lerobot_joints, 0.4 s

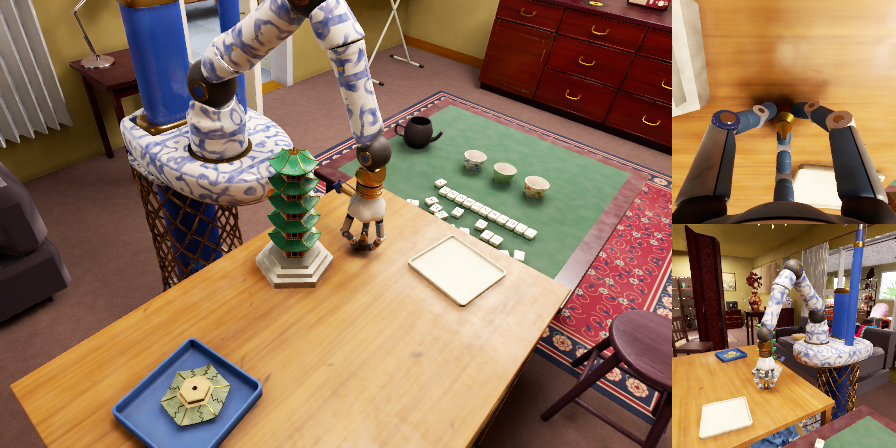R joints -20 41 -6 115 9 24 -52, 458 111 21, 0 0 -100, 49 87 0, 23, tips 0 -18 147, 16 10 147, -18 10 147. Torso joints 583. Base. Camera 930 -557 757, -49 59 -64, 73 68 5
{"j1.pos": -20.5, "j2.pos": 41.1, "j3.pos": -5.7, "j4.pos": 115.2, "j5.pos": 8.7, "j6.pos": 23.9, "j7.pos": -52.5, "grip.pos": 16, "thumb_x.pos": 0.0, "thumb_y.pos": -18.4, "thumb_z.pos": 146.9, "index_x.pos": 16.2, "index_y.pos": 9.6, "index_z.pos": 146.9, "middle_x.pos": -18.2, "middle_y.pos": 10.3, "middle_z.pos": 146.5, "t1.pos": 582.9, "forward.pos": 0.0, "left.pos": 0.0, "turn_left.pos": 0.0}

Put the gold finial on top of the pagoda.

{"j1.pos": -20.5, "j2.pos": 41.2, "j3.pos": -5.7, "j4.pos": 115.2, "j5.pos": 8.8, "j6.pos": 23.9, "j7.pos": -52.5, "grip.pos": 4, "thumb_x.pos": 0.0, "thumb_y.pos": -12.8, "thumb_z.pos": 144.1, "index_x.pos": 8.5, "index_y.pos": 5.1, "index_z.pos": 143.0, "middle_x.pos": -10.3, "middle_y.pos": 5.8, "middle_z.pos": 143.0, "t1.pos": 582.9, "forward.pos": 0.0, "left.pos": 0.0, "turn_left.pos": 0.0}
